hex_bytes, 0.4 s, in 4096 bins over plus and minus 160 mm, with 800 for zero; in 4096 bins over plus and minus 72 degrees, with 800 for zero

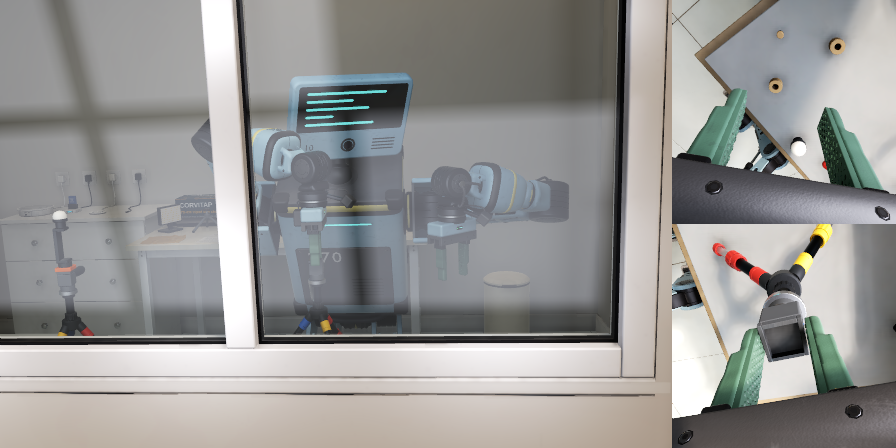R -61 360 1594, 0 100 0, -7 0 -100, 33. L 250 408 1602, 0 100 0, -81 0 -59, 56. Base. Camera 643, -1 17 98, 100 4 0

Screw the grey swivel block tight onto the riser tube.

8008028058008008007458008008008008008007E5800800800
